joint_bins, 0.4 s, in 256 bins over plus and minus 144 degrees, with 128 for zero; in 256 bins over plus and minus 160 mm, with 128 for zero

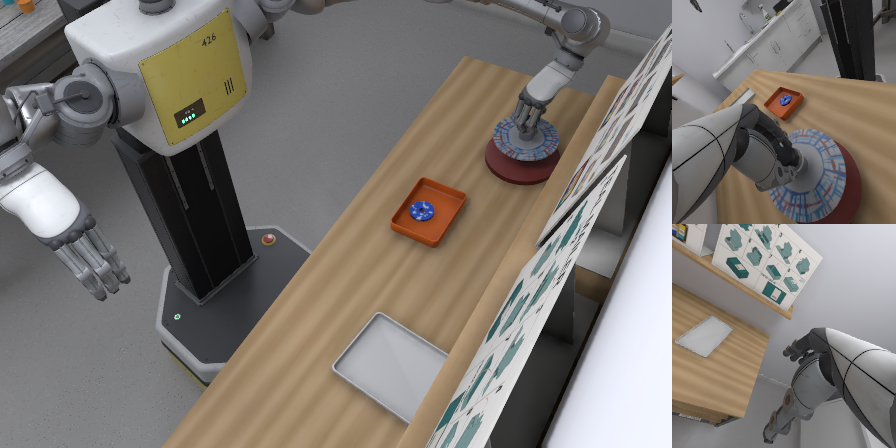R joints 57 116 -27 110 -71 76 -157, 444 -409 496, 0 0 -100, 100 0 0, 104, tips 9 -10 133, 25 112 135, 7 113 135, -11 113 131. L joints 47 72 -41 65 119 -95 -97, 578 543 126, 0 -1 -100, 16 99 -1, 26, tips 15 -30 134, 25 -73 136, 7 -72 136, -11 -66 132. Torso joints 729. Base. Camera 1070 -522 1187, -46 41 -78, 73 68 -7

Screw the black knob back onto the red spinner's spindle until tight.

128 128 127 128 128 127 128 255 128 128 128 128 128 128 128 128 128 128 128 128 126 130 128 131 129 133 134 64 127 144 132 130 117 131 128 122 130 128 127 128 131 128 128 128
